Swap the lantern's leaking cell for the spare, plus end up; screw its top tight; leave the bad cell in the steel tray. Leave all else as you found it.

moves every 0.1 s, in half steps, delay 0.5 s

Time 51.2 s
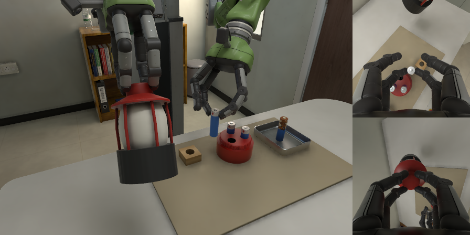C531 R485536332513585448468553578010t520488644i518514645m482514645r482484645e455522427 L519560357468579447414500552039t518528647i518472647m482486645r482515645e534526466

L500502503
hold
hold
hold
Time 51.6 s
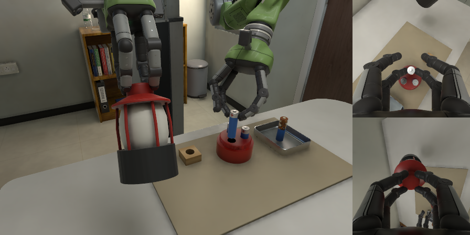C531 R485536332513585448468553578010t520488644i518514645m482514645r482484645e455522427 L527562357468579447414499552039t518528647i518472647m482486645r482515645e538525466

hold
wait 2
L500500503
L500502503
L500506503498500499500
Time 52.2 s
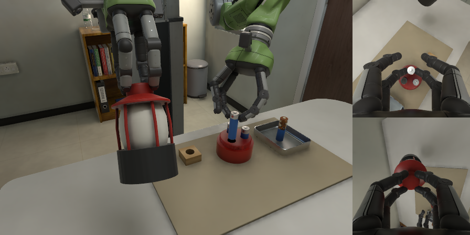C531 R485536332513585448468553578010t520488644i518514645m482514645r482484645e455522427 L528563358468579447414500552039t518528647i518472647m482486645r482515645e538526466

L500508503
L500510503
L500508503
L500506503
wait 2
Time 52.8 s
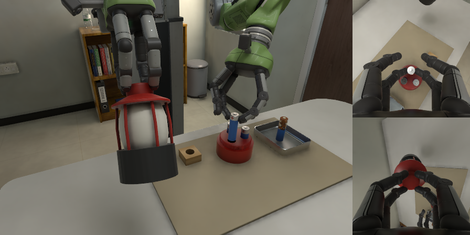C531 R485536332513585448468553578010t520488644i518514645m482514645r482484645e455522427 L528564358468579447414500552039t518528647i518472647m482486645r482515645e538526467

hold
L500504503
L500510503
L500520503
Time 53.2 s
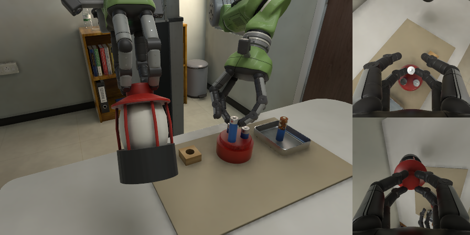C531 R485536332513585448468553578010t520488644i518514645m482514645r482484645e455522427 L528566358468579447414500552039t518528647i518472647m482486645r482515645e538526467

L500526503
L500528503
L500522503
L500516503
L500508503
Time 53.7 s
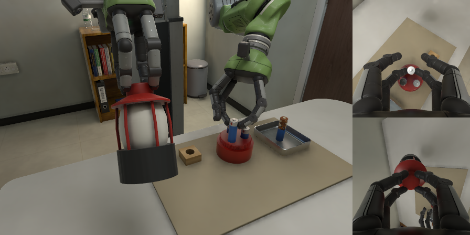C531 R485536332513585448468553578010t520488644i518514645m482514645r482484645e455522427 L528568358468579447414500552039t518528647i518472647m482486645r482515645e538527467

L500502503
hold
hold
Lm500507498r500493498
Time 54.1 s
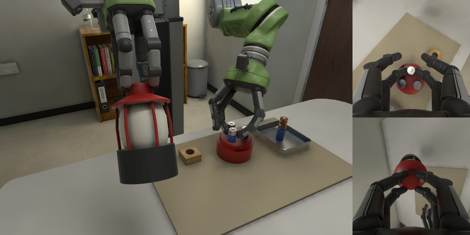C531 R485536332513585448468553578010t520488644i518514645m482514645r482484645e455522427 L528574358468579447414500552039t518528647i518472647m482486645r482515645e537527468

L500498503499498502500m500501500r500499500
L500494503t500501500i500499500m500499500r500501500
L500488503t500502500i500498500m500498500r500502500
R502498504499498502500 L500480503t500503500i500497500m500498500
R503498505500496503500 L500474503t500504500i500496500m500497500r500503500
R511498512503490502500 L502478507493498502500t500508500i500491500m500487500r500513500
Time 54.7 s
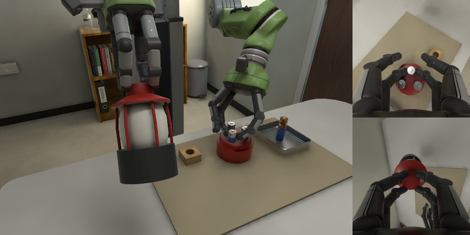C531 R485536332513585448468553578010t520488644i518514645m482514645r482484645e455522427 L528575358468579447414500552039t518528647i518472647m482486646r482515646e537528468

R519496518505484507500 L505484509488496506500t500513500i500487500m500478501r500522501
R530496527508478509500 L507494513483494509500t500516500i500483500m500475501r500525501
R536496532511472512500 L509498515477490510500t500518500i500482500m500476500r500524500
R539496534512468514500 L509504517476488511500t500518500i500481500m500479500r500521500
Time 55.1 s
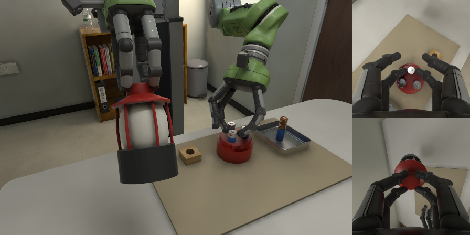C531 R485536332513585448466553578010t520488644i518514645m482514645r482484645e456522428 L528572358468578446414500551043t518530647i518470647m482483646r482517646e537528468

R538498533512468514500 L509504517476490511500t500516500i500482500m500480500r500520500
R539498531511468512500 L509506517474490510500t500511500i500489500
R539500531511468512500 L507506516473488512500t500504499i500496499r500507499
R539498531513468513500 L507508516476488511500t500499499i500501499
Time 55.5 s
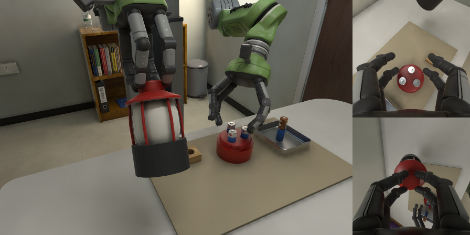C531 R490536336515588454454547575010t520488644i518514645m482514645r482484645e457521427 L529569359467571438412501548073t518545647i518456647m482461647r482539647e537530473

R538498533512468514500 L506510515476490511500t500498500
R539498534512468514500 L504518511477492510500
R541498532511470512500 L502524507480492509500
R539498531511470512500 L501528506481492508500
